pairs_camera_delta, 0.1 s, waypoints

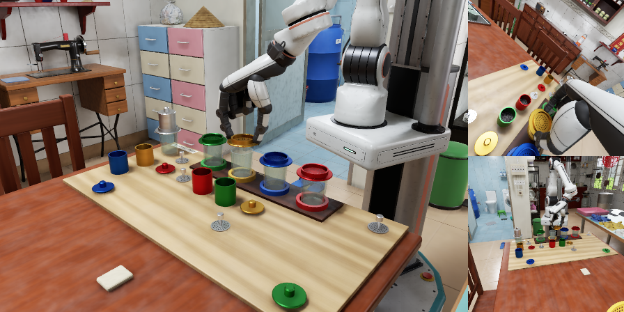R 22 -54 881, 0 93 37, -86 -18 47, 33, tips 21 29 176, 21 104 178, 9 64 89, -14 61 79, -31 59 72. Camera 1189, -1 -92 -38

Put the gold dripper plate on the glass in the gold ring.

position x=+0 y=-6 z=+35 rotation rx=+0.7 ry=+0.5 rz=+0.0 grip=-15 thumb thumb_x=+1 thumb_y=+9 thumb_z=-1 index index_x=+1 index_y=-9 index_z=-1 middle middle_x=+0 middle_y=-1 middle_z=+1 ring ring_x=+0 ring_y=+0 ring_z=+0 little little_x=+1 little_y=-1 little_z=+1
